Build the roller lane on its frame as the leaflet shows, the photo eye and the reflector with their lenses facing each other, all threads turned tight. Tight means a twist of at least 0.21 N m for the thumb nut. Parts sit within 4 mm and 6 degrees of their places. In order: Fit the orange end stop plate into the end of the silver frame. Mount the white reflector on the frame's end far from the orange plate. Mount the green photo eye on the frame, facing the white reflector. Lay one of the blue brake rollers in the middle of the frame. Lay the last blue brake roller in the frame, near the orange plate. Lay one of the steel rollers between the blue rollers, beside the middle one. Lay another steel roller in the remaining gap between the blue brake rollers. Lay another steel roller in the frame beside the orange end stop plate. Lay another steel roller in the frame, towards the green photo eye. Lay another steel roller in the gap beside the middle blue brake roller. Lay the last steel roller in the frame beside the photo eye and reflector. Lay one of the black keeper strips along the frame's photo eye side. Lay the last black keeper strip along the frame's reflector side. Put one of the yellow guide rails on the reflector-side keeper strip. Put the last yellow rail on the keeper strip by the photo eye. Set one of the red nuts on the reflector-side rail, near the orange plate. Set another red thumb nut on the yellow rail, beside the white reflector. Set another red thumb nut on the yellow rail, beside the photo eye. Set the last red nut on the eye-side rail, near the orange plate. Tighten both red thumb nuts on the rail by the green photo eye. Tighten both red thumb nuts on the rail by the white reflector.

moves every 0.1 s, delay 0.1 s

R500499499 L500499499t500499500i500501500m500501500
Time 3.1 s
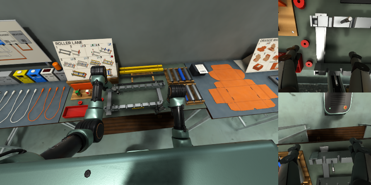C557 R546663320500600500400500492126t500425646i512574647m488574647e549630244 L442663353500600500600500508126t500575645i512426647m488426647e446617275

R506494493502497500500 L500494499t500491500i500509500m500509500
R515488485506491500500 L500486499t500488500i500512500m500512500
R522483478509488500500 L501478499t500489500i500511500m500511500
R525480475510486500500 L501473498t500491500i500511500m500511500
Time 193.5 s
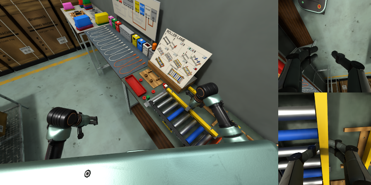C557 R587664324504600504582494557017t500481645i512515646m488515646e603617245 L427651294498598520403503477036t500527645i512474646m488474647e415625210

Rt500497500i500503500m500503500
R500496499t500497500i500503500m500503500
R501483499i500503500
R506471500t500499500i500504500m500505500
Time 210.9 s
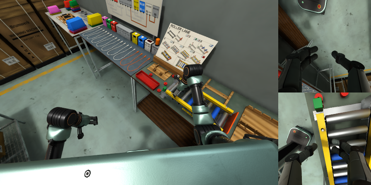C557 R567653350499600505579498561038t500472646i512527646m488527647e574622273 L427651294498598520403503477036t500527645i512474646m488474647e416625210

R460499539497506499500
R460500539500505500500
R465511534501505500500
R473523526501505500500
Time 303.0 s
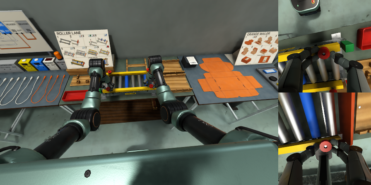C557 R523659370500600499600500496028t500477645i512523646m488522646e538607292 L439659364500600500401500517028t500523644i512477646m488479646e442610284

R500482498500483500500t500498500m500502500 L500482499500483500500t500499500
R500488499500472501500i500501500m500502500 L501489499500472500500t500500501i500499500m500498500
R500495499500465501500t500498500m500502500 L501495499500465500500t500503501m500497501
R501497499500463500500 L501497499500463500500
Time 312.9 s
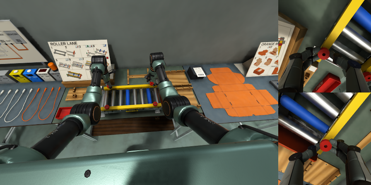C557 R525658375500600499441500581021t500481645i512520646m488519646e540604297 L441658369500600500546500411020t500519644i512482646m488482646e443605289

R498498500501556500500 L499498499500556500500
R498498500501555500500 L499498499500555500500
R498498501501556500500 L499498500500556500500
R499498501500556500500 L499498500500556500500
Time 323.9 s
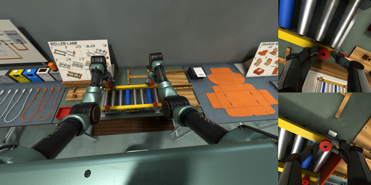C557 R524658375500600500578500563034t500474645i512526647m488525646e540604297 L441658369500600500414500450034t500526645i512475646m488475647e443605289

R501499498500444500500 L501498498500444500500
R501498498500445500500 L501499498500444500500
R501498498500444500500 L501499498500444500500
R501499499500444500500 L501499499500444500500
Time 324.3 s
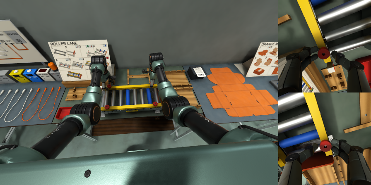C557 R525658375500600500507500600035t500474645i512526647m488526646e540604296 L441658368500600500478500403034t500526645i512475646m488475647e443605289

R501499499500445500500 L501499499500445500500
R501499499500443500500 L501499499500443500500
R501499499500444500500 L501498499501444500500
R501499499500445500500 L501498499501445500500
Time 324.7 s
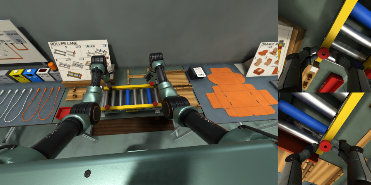C557 R525658375500600500431500573035t500474645i512526647m488526646e540604296 L441658369500600499557499418034t500526645i512475646m488475647e443605289

R501498499500444500500 L501499499500444500500
R501498499500445500500 L500499499500445500500
R500499500500444500500 L500499500500444500500
R500499500500444500500 L500499499500444500500
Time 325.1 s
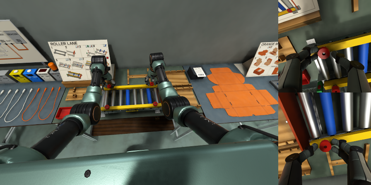C557 R525658375500600500400500499035t500474645i512526647m488526646e540604296 L442658369500600500599500486034t500526645i512475646m488475647e443605289

R500499500500445500500 L500498499500445500500
R500499499500445500500 L500498499500445500500
R499498499500444500500 L499499499500444500500
R499498498500444500500 L499499499500444500500
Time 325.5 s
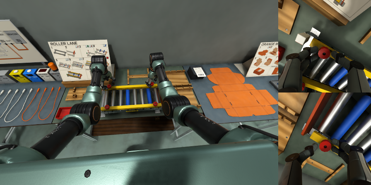C557 R525658376500600500432500426035t500474645i512526647m488526646e540603297 L441658369501600500578500562034t500526645i512475646m488475647e443604289

R499499498500447500500 L500499499500447500500
R500500498500467500500 L500498499500467500500
R500499499500488500500 L500498499500488501500
hold
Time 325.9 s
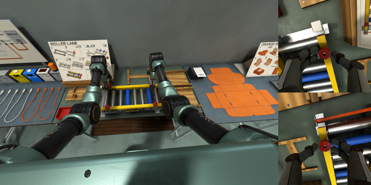C557 R525658376500600500495500400035t500474645i512526647m488526646e540603297 L441658369501600500520500598034t500526645i512475646m488475647e443604289

hold
R501499498500502500500t500504500i500496500m500496500 L500499499500503500500t500497500i500503500m500504500
R501499498500504500500t500505500i500495500 L500499498500504500500t500496500i500504500m500505500
R500499498500505500500i500495500m500496500 L500499498500504500500
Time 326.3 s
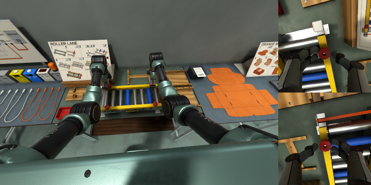C557 R525658376500600500496500400034t500474645i512525647m488525646e540603297 L441658369500600500520500598034t500526645i512475646m488475647e443604289

R500499499500505500500t500505500i500495500m500496500 L500499498500505500500t500496500i500504500m500505500
R500499499500505500500t500500501i500495500m500496500 L501499499500505500500t500501500i500504500m500505500
R501499498501508500500t500499500i500499500m500496500 L501499498500508500500i500504500
R501499498501525500500t500507498i500494498m500496499 L501499498500526500500t500494498i500503499m500504498
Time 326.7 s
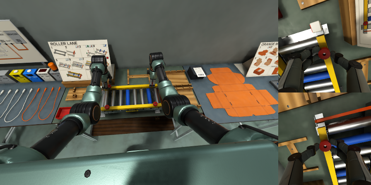C557 R525658376500600500489500401025t500479646i512521647m488521647e540603297 L441658369500600500526500596026t500523645i512480646m488480647e443604289

R501499499500544500500t500521491i500485494m500486495 L501499499501545499500t500479492i500513495m500514494
R501499499500553500500t500533483i500477490m500478491 L500499500501553499500t500468485i500523490m500522490
R500499498500556500500t500534481i500474488m500475489 L500499499500555500500t500468483i500527488m500525489
R500498498500556500500t500531483i500475489m500476490 L500498498500556500500t500469483i500528487m500525488
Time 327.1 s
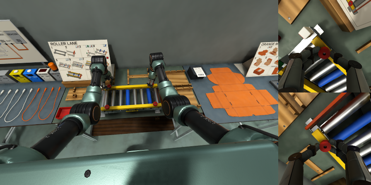C557 R525658376500600500439500421021t500481645i512519646m488519646e540603297 L441658369501600500573500568021t500520644i512480646m488483646e443604289

R500498498500557500500t500525488i500480492m500481492 L500498498500557500500
R500498498500556500500m500482493 L500498498501556500500
R500498498500555500500t500527487i500478492m500480492 L500498498501555500500
R500498498500556500500t500524489i500481493m500482493 L500498499500556500500
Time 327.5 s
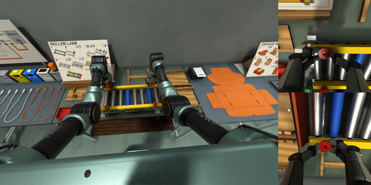C557 R525658375500600500400500492020t500481645i512518646m488519646e540604297 L441658369500600500600500493020t500519644i512481646m488484645e443605289

R500498498500555500500t500525488i500480492m500481492 L500498499500555500500
R500498498500555499500t500528485i500477490m500478491 L500498498500555499500
R499498498500556499500t500524489i500481493m500483493 L500498498500556499500
R499498498500555500500t500526487i500479491m500480492 L501498498500555500500
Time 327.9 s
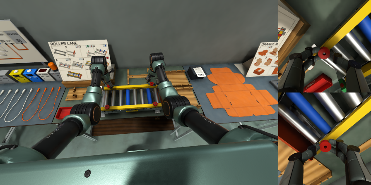C557 R525658375500600499426500568020t500481645i512518646m488519646e540604297 L441658369500600500562500422020t500519644i512481646m488484645e443605288

R500498498501556500500i500480492m500481492 L501498498500556500500
R500498499500557500500t500527487i500479492m500480492 L501498498500557500500
R500498499500556500500t500530484i500476490m500477490 L501498498500556500500
R500498499500555500500t500533482i500474488m500475489 L501498498499555500500
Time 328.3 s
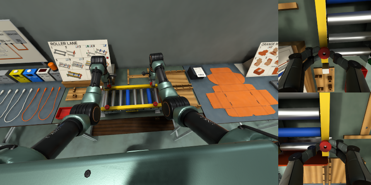C557 R525658375500600500499500600020t500481645i512518646m488519646e540604296 L441658369500600500485500401020t500519644i512481646m488484645e443605288

R500498499500556500500t500532482 L501498498499556500500
R500498499500556500500 L500498498500556500500
R500498499500556500500i500475489 L500498497500556500500
R500498499500557500500 L500498497500557501500
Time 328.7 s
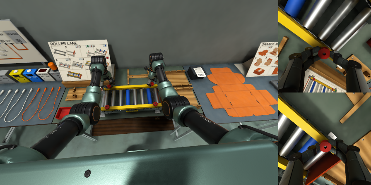C557 R524659375500600500572500570020t500481645i512518646m488518646e540604296 L441658369500600500418500442020t500519644i512481646m488484645e443605288

R501498499500555500500 L500498498500555501500
R501498498500556500500 L500498498500556500500
R501498498500556500500 L500498497500556500500
R501498498500557500500t500527486i500478491m500479491 L500498497500557501500
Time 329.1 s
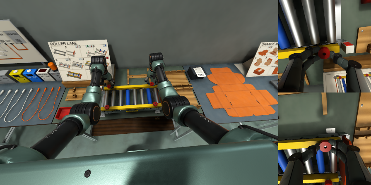C557 R524659375500600500600500495020t500481645i512518646m488518646e540604296 L441659369500600500402500520020t500519644i512481646m488484645e443605289

R501498498500555500500t500526487i500479492m500480492 L500498498500555501500
R501498498500555500500t500523489i500482493m500483493 L500498498500555501500
R501498498500552500500t500525488i500480492m500481492 L500498498500552500500
R500498498500534500500t500524489i500482493m500482493 L499498498500534500500
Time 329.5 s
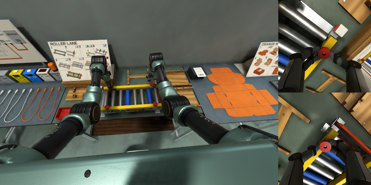C557 R524659375500600500564500423020t500481645i512518646m488519646e540603296 L441659369500600500448500586020t500519644i512481646m488484645e443604289

R500498498
R500498498500502500500
hold
L499498498
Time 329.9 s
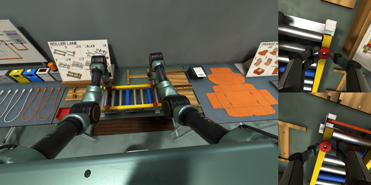C557 R525659376500600500538500408020t500481645i512518646m488519646e540603297 L441659369500600500476500597020t500519644i512481646m488484645e443604289

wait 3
R500497497
hold
Rt500525488i500481492
Rt500528486i500478491m500479491 L499498498501500500500
Rt500531484i500476490m500477490
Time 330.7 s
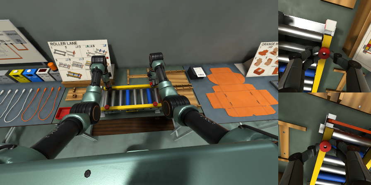C557 R525659375500600500539500408020t500481645i512518646m488518646e540603296 L441659369500600500476500597020t500519644i512481646m488484645e443604289

R499497497500499500500t500516494i500487496m500488496 L499498498500498500500t500484494i500515495m500513496
R499497497500496500500t500499500i500500501m500500501 L499498498500496500500t500501500i500501500m500501500
R499497498500494500500t500498500i500502500m500502500 L499498498501494500500t500501500i500499500m500499500
R499498498501494500500t500498500i500503500m500503500 L499498498501494500500t500502500i500497500m500498500
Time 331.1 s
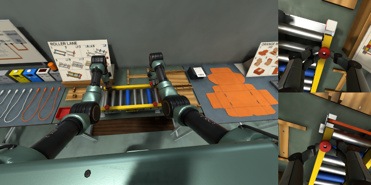C557 R524658375500600500542500409023t500479645i512519647m488519647e540603297 L441658369500600500473500596023t500521645i512480646m488483646e443604289

R499498498501483500500t500497499i500504499m500504499 L499499498500483500500t500502500i500496500m500497500
R499499498500464500500t500496500i500505500m500505500 L499499498500464500500
R500499498500450500500t500496500i500504500 L499499498500450500500t500502499m500498499
R500498498500444500500 L499499498500444500500
